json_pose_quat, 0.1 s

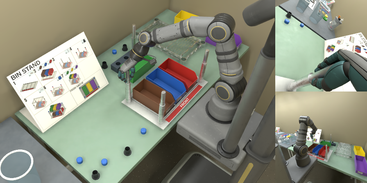R 460 194 168, 0 -1 -100, 41 91 -1, 12, tips 11 24 105, 18 49 106, 3 48 105. Base. Camera -201 884 1146, 44 -51 -74, -75 -66 1
{"arm": {"position": [0.460, 0.194, 0.168], "rotation": [0.000, -0.208, -0.978, 0.005], "gripper": 0.012, "thumb": [0.011, 0.024, 0.105], "index": [0.018, 0.049, 0.106], "middle": [0.003, 0.048, 0.105]}, "base": [0.000, 0.000, 0.000]}

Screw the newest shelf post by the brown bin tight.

{"arm": {"position": [0.461, 0.193, 0.168], "rotation": [-0.001, -0.441, -0.897, 0.002], "gripper": 0.000, "thumb": [0.014, 0.038, 0.100], "index": [0.017, 0.038, 0.102], "middle": [0.004, 0.044, 0.103]}}
